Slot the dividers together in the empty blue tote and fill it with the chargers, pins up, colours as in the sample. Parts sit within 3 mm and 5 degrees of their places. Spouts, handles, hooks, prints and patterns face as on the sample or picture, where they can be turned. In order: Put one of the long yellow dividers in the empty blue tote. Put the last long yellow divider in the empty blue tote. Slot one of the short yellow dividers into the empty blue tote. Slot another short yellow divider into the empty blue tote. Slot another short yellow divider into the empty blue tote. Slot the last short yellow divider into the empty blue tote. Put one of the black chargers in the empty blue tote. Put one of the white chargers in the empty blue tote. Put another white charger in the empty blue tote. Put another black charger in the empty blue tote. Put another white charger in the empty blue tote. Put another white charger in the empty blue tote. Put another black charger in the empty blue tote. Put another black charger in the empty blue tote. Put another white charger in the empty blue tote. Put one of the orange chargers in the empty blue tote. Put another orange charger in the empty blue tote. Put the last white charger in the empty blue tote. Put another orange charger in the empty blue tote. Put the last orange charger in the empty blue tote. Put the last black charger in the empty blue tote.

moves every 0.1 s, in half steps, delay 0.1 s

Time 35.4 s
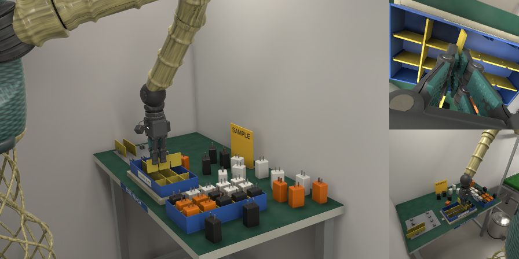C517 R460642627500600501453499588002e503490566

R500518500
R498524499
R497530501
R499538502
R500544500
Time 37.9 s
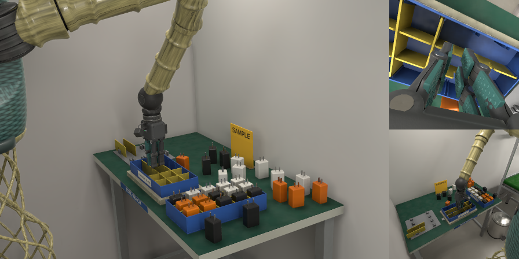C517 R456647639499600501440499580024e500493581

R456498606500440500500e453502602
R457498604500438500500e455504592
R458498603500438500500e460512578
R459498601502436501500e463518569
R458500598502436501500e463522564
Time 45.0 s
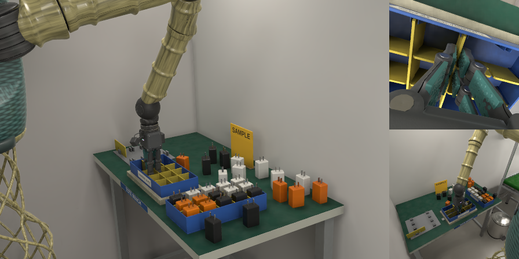C517 R454657639500600501453499588016e497497593

R500496500
R498494499
R497490501
R500472500
R497452505500498500500e496460486
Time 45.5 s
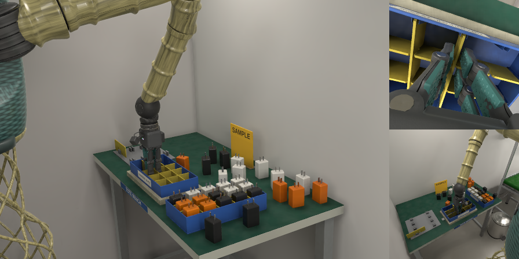C517 R454653639500600501453499588013e497494592

R481456533500486500500e483464518
R465472565500472500515e466476559
R452486592498454499500e452486588
R445492604498442499500e446494596
R445496600500436500500e448502588
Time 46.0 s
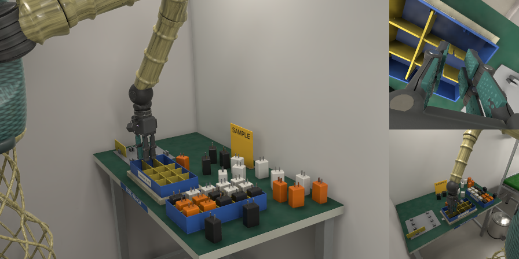C517 R445646655500600500431500572028e490488602

R449498593500434500500e452508576
R453498591500434500500e460516562
R453500591502434501500e465522554
R453500591502434501500e466528552
R450500591500434500500e467532550
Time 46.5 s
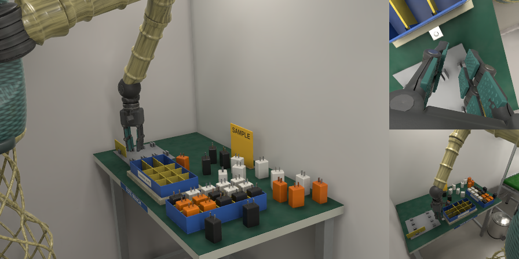C517 R432646680499600500402499518028e477491622

R447500597502434501500e469538547
R446502598502434501500e462540550
R450504596503442499500e461544549
R452506588503456499500e464546544
R462508566502474501500
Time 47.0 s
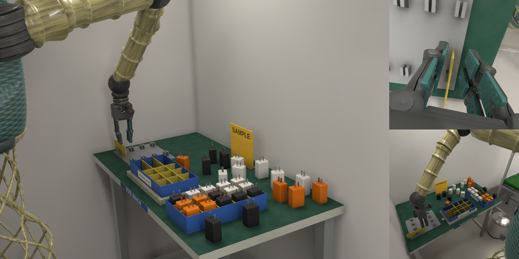C517 R418647707499600500408499461028e467502636

R478510543500490500500
R493506521
R497502505503500499500
hold
hold
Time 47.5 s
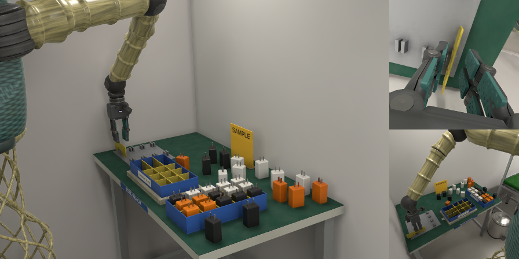C517 R413648715499600500411500454028e462508642

hold
hold
R500522500500500500492
R498542499
R498544499500498500500e495538509
R502530501
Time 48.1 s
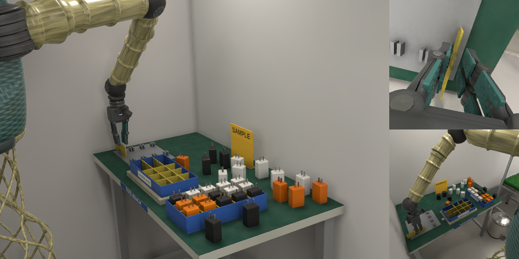C517 R413654715499600500412500453020e461513643

R501516498
R498504499
hold
R500500500500500500480
R500498500
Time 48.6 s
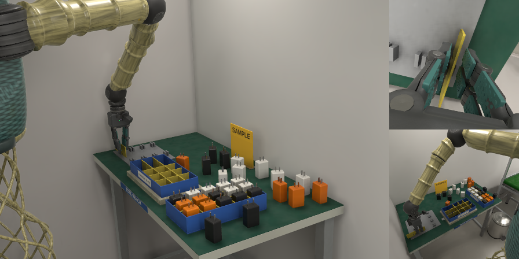C517 R413657715499600501412500453020e461515644

R500498500
hold
hold
hold
R500474500
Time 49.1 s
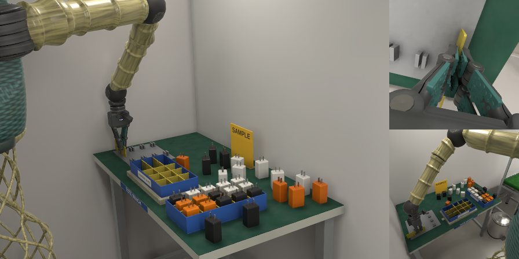C517 R413657715499600501412500453002e461514644

R503448495500506500500
R513432473500522500500e522438473
R525432448500540500500e536430456
R538448429499554502500
R544468419497560501500
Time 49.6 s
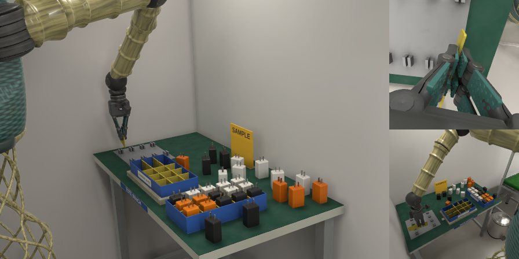C517 R417642707500600502404500473002e465501638

R544484419497562501500e526450459
R542490423497564501500e526458459
R542496423498564499500e525464461
R541498424500562500500
R539500423500562500500
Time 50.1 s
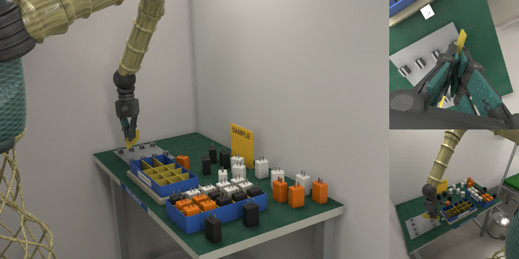C517 R429639685500600501405499532002e472487627

R539500423498562499500e518470464
R541500420497562501500
R544502415499562502500
R546504416500554500500e524480454
R540506422498544499500e529492452
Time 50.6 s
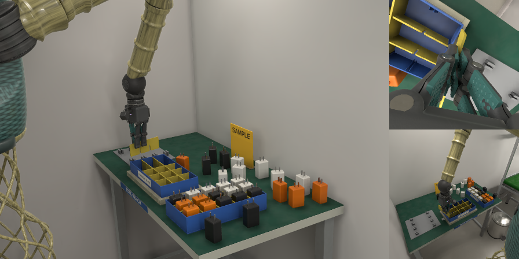C517 R441639663499600501439499579002e478478616

R529510441498528499500
R521510464
R510508483
hold
R498500499
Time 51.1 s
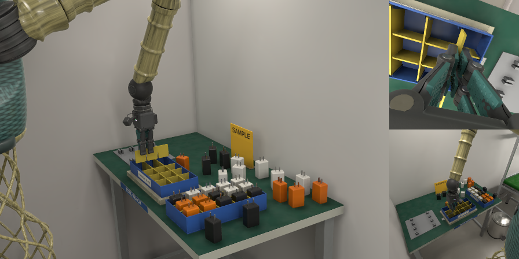C517 R447642651500600501453499588002e483478608

hold
hold
hold
R500504500
R500510500
R500516500
